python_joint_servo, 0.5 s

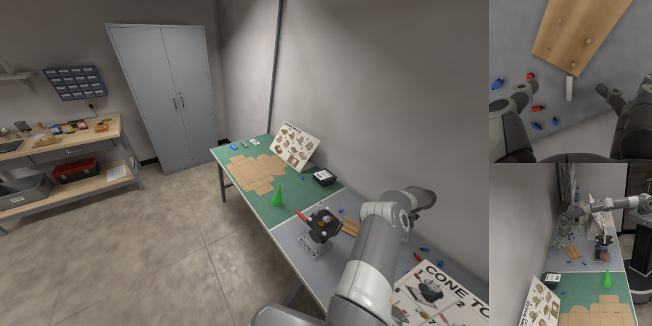R joints 18 78 -44 45 23 77 -79, 692 -434 71, 2 -8 -100, 99 15 1, 101, tips 0 -69 176, 30 122 159, 0 56 178, -30 125 157. Torso joints 841. Base. Camera 23 181 903, 75 22 -62, 28 -96 0
arm.servo_j([0.311, 1.366, -0.775, 0.780, 0.402, 1.348, -1.377])
arm.gripper.move(0.101)
arm.move_thumb(0.000, -0.069, 0.176)
arm.move_index(0.030, 0.122, 0.159)
arm.move_middle(0.000, 0.056, 0.178)
arm.move_ring(-0.030, 0.125, 0.157)
torso.move(0.841)
base.move(0.000, 0.000, 0.000)

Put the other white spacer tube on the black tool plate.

arm.servo_j([0.332, 1.428, -0.775, 0.722, 0.402, 1.298, -1.352])
arm.gripper.move(0.063)
arm.move_thumb(0.000, -0.052, 0.176)
arm.move_index(0.030, 0.125, 0.157)
arm.move_middle(0.000, 0.032, 0.160)
arm.move_ring(-0.030, 0.124, 0.158)
base.move(0.000, 0.000, 0.001)
